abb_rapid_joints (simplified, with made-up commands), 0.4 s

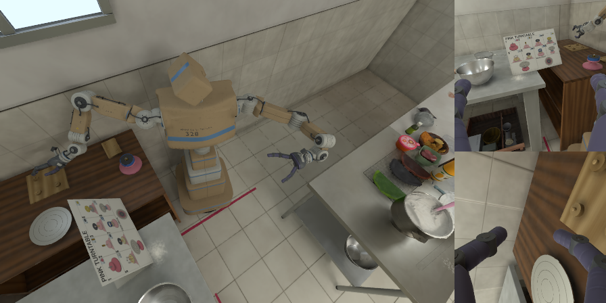R joints 54 123 -112 99 14 -41 -66, 93 -878 178, 24 -90 -36, -34 27 -90, 50, tips 0 -33 146, 0 33 147. L joints 84 59 -58 62 -84 69 114, 435 292 368, 7 -99 -7, -100 -7 -5, 126, tips 0 75 146, 0 -74 147. Torso joints 498. Base. Camera 787 -124 1235, -48 20 -85, 27 96 7
T_ROB_R: MoveAbsJ [54.4,123.2,-112.1,99.2,14.1,-41.1,-66.4], v10, fine, tool0;
T_ROB_R: g_MoveTo 50.2;
T_ROB_R: Set_thumb [0.0,-33.5,145.8];
T_ROB_R: Set_index [0.0,33.3,146.6];
T_ROB_L: MoveAbsJ [84.2,58.8,-58.3,62.3,-83.8,68.8,113.9], v10, fine, tool0;
T_ROB_L: g_MoveTo 126.1;
T_ROB_L: Set_thumb [0.0,74.5,146.0];
T_ROB_L: Set_index [0.0,-74.1,146.5];
Set_torso [498.4];
Set_base [0.0,0.0,0.0];

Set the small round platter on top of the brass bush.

T_ROB_R: MoveAbsJ [58.8,119.6,-115.3,103.0,21.8,-56.5,-61.5], v50, fine, tool0;
T_ROB_R: g_MoveTo 50.5;
T_ROB_R: Set_thumb [0.0,-34.2,146.5];
Set_base [0.0,-0.1,0.0];
